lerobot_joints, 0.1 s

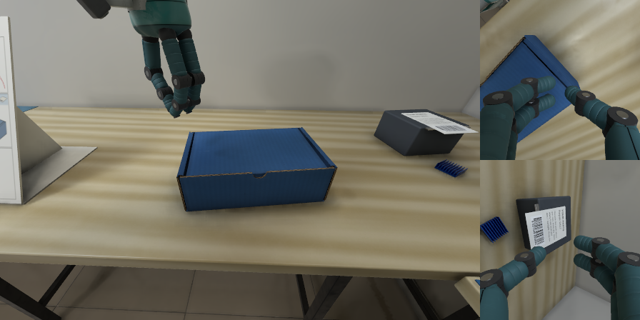R joints 44 106 -57 115 42 -17 63, 513 -451 968, 79 9 -61, 61 6 79, 31, tips 0 -25 146, 12 23 146, -12 23 146. L joints 103 48 -89 92 102 -78 -66, 484 99 954, -2 -1 -100, 64 77 -2, 10, tips 0 14 146, 12 -13 146, -12 -13 146. Torso joints 476. Base. Head 0 34. Camera 196 0 1047, 82 0 -57, 0 -100 0
{"right_j1.pos": 43.7, "right_j2.pos": 105.6, "right_j3.pos": -57.2, "right_j4.pos": 114.7, "right_j5.pos": 42.0, "right_j6.pos": -17.5, "right_j7.pos": 63.4, "right_grip.pos": 24, "right_thumb_x.pos": 0.0, "right_thumb_y.pos": -24.6, "right_thumb_z.pos": 145.7, "right_index_x.pos": 11.5, "right_index_y.pos": 23.4, "right_index_z.pos": 146.5, "right_middle_x.pos": -11.5, "right_middle_y.pos": 23.2, "right_middle_z.pos": 146.5, "left_j1.pos": 103.3, "left_j2.pos": 48.3, "left_j3.pos": -88.9, "left_j4.pos": 92.4, "left_j5.pos": 101.8, "left_j6.pos": -77.7, "left_j7.pos": -65.9, "left_grip.pos": 8, "left_thumb_x.pos": 0.0, "left_thumb_y.pos": 14.1, "left_thumb_z.pos": 145.7, "left_index_x.pos": 11.5, "left_index_y.pos": -13.1, "left_index_z.pos": 146.3, "left_middle_x.pos": -11.5, "left_middle_y.pos": -12.5, "left_middle_z.pos": 146.2, "t1.pos": 475.8, "forward.pos": 0.0, "left.pos": 0.0, "turn_left.pos": 0.0, "pan.pos": 0.1, "tilt.pos": 34.5}

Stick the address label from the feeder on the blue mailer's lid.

{"right_j1.pos": 39.6, "right_j2.pos": 104.9, "right_j3.pos": -54.8, "right_j4.pos": 115.0, "right_j5.pos": 30.8, "right_j6.pos": -17.2, "right_j7.pos": 73.6, "right_grip.pos": 23, "right_thumb_x.pos": 0.0, "right_thumb_y.pos": -22.6, "right_thumb_z.pos": 145.7, "right_index_x.pos": 11.5, "right_index_y.pos": 22.4, "right_index_z.pos": 146.4, "right_middle_x.pos": -11.5, "right_middle_y.pos": 23.6, "right_middle_z.pos": 146.2, "left_j1.pos": 103.3, "left_j2.pos": 48.2, "left_j3.pos": -88.9, "left_j4.pos": 92.4, "left_j5.pos": 101.8, "left_j6.pos": -77.7, "left_j7.pos": -65.9, "left_grip.pos": 8, "left_thumb_x.pos": 0.0, "left_thumb_y.pos": 14.0, "left_thumb_z.pos": 145.4, "left_index_x.pos": 11.5, "left_index_y.pos": -13.1, "left_index_z.pos": 146.5, "left_middle_x.pos": -11.5, "left_middle_y.pos": -12.9, "left_middle_z.pos": 146.3, "t1.pos": 475.8, "forward.pos": 0.0, "left.pos": -0.2, "turn_left.pos": 0.0, "pan.pos": 0.2, "tilt.pos": 34.4}
